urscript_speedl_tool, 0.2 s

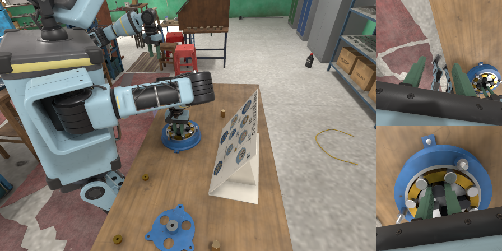R -90 682 820, 0 100 0, -99 0 16, 21. L -222 427 1225, 0 100 -1, 79 0 -61, 50. Base. Camera 745, -4 62 79, 100 6 0

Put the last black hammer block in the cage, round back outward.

speedl(in_tool([0.002, -0.003, 0.009, 0.00, 0.00, 0.00]), a=5) # right
rq_move(171) # right
speedl(in_tool([0.000, 0.000, 0.000, 0.00, 0.00, 0.00]), a=5) # left
rq_move(139) # left
set_base([0.000, 0.000, 0.00])
